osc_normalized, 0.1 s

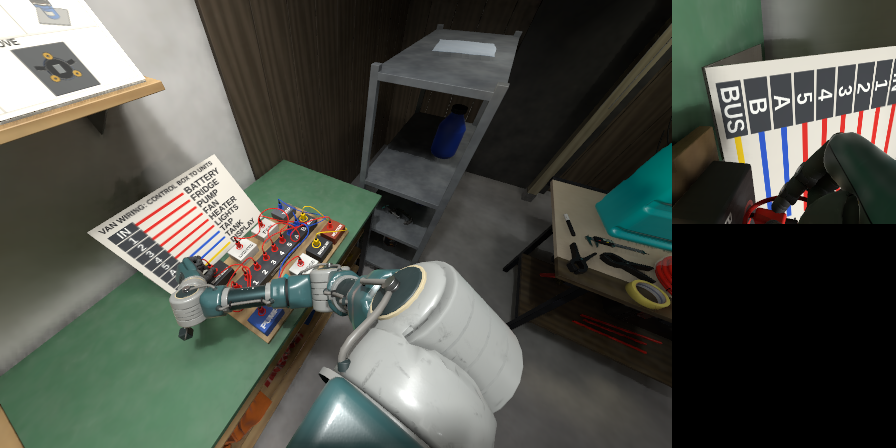R 637 -113 890, 33 -68 -66, 93 34 12, 0, tips 15 35 124, 16 56 125, 7 45 63, -10 43 56, -22 42 51. Base. Head -54 49. Camera 99 -65 1521, 39 -53 -76, -80 -59 0

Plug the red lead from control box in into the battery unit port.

[-0.001, -0.002, -0.006, 0.000, 0.000, 0.000, 1.00, -0.008, 0.000, 0.000, 0.000, -0.012, -0.001, 0.000, 0.000, 0.000, 0.000, 0.000, 0.000, 0.000, 0.000, 0.000, 0.000, 0.000, 0.000, 0.000, 0.000]
